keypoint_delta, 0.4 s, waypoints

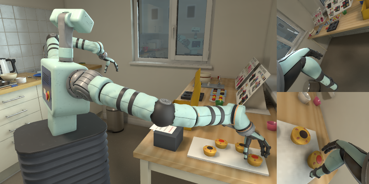R 452 467 649, 4 98 -20, 98 0 18, 66, tips 13 -1 105, 18 78 105, 3 78 105. L -208 262 1418, 0 100 0, -83 0 -56, 81, tips 13 10 103, 18 -89 104, 3 -90 105. Base. Camera 515, -1 29 96, 100 2 0

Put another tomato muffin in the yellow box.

R503523501523500505480500497t500511499i500489500m500488500 L501500500 B500500500
